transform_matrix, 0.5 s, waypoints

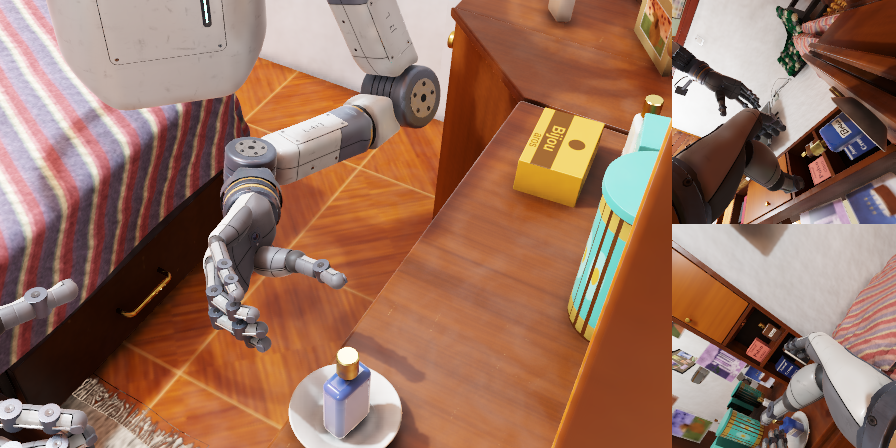R 552 -111 242, -3 100 2, 100 3 -2, 96, tips 15 -12 123, 21 106 124, 4 106 125, -13 107 122, -28 104 102. L 456 70 128, 85 49 20, -50 87 2, 78, tips 15 0 125, 21 -93 126, 4 -93 126, -12 -94 121, -28 -95 107. Camera 927 -12 711, -69 17 -71, 24 97 0
right matrix: 0.020 0.999 -0.028 0.552 -0.017 0.028 0.999 -0.111 1.000 -0.019 0.017 0.242; gripper: 0.096; thumb: 0.015 -0.012 0.123; index: 0.021 0.106 0.124; middle: 0.004 0.106 0.125; ring: -0.013 0.107 0.122; little: -0.028 0.104 0.102
left matrix: 0.165 -0.498 0.851 0.456 0.115 0.867 0.485 0.070 -0.980 0.018 0.200 0.128; gripper: 0.078; thumb: 0.015 0.000 0.125; index: 0.021 -0.093 0.126; middle: 0.004 -0.093 0.126; ring: -0.012 -0.094 0.121; little: -0.028 -0.095 0.107

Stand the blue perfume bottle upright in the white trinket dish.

left matrix: 0.167 -0.498 0.851 0.445 0.123 0.867 0.483 0.063 -0.978 0.024 0.206 0.164; index: 0.021 -0.094 0.126
